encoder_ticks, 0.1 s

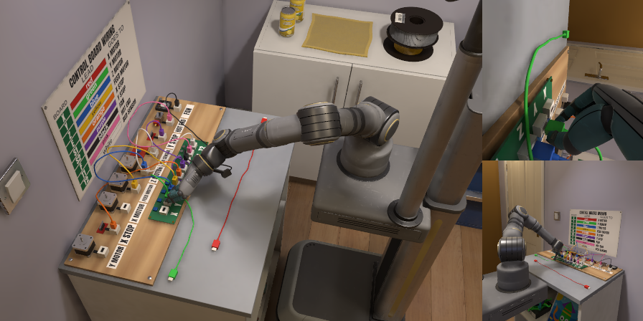R joints -61 56 -52 109 -39 -59 -1, 560 233 907, 75 7 -65, 1 99 11, 4, tips 12 28 104, 13 52 106, 6 37 53. Torso joints 572. Base. Camera 163 991 1960, 17 -65 -74, -97 -25 0
1353,2688,1457,3286,1601,1373,2032,4,12,28,104,13,52,106,6,37,53,572,0,0,2048

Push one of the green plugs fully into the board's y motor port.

1365,2703,1466,3274,1603,1368,2031,0,19,50,95,17,29,96,6,37,54,572,0,0,2048
